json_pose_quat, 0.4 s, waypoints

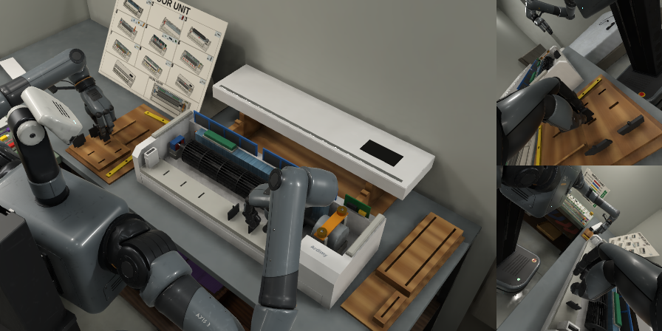R 309 -342 226, 2 7 -100, 11 99 8, 15, tips 16 31 123, 25 63 125, 6 62 124, -13 40 67. L 500 341 75, -2 -12 -99, 24 96 -12, 0, tips 16 -39 123, 24 -53 125, 6 -53 124, -13 -40 61. Base. Camera -378 -718 1165, 62 37 -69, 51 -86 0
{"right": {"position": [0.309, -0.342, 0.226], "rotation": [0.008, 0.053, 0.998, 0.037], "gripper": 0.015, "thumb": [0.016, 0.031, 0.123], "index": [0.025, 0.063, 0.125], "middle": [0.006, 0.062, 0.124], "ring": [-0.013, 0.040, 0.067]}, "left": {"position": [0.500, 0.341, 0.075], "rotation": [0.002, -0.119, -0.991, 0.060], "gripper": 0.000, "thumb": [0.016, -0.039, 0.123], "index": [0.024, -0.053, 0.125], "middle": [0.006, -0.053, 0.124], "ring": [-0.013, -0.040, 0.061]}, "base": [0.000, 0.000, 0.000]}

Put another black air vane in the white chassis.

{"right": {"position": [0.308, -0.343, 0.225], "thumb": [0.016, 0.030, 0.124], "index": [0.024, 0.063, 0.125], "middle": [0.006, 0.063, 0.124]}, "left": {"position": [0.496, 0.320, 0.159], "rotation": [0.002, -0.115, -0.992, 0.058], "thumb": [0.020, -0.062, 0.113], "index": [0.023, -0.039, 0.119], "middle": [0.006, -0.043, 0.118], "ring": [-0.013, -0.041, 0.058]}}
